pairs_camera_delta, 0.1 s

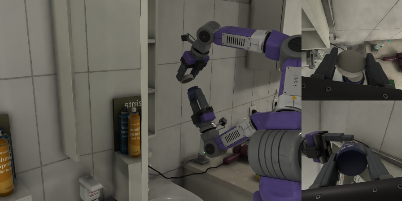R 181 -21 1126, -30 -90 30, -24 38 89, 55. L 145 -100 1139, -27 62 74, 89 -13 44, 55. Camera 1530, 0 -97 -23

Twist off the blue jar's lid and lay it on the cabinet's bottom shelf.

R: position x=+25 y=+24 z=+11 rotation rx=-0.5 ry=-6.5 rz=+1.6 grip=-10 | L: position x=-27 y=+11 z=-28 rotation rx=+4.0 ry=+0.9 rz=+2.8 grip=-10
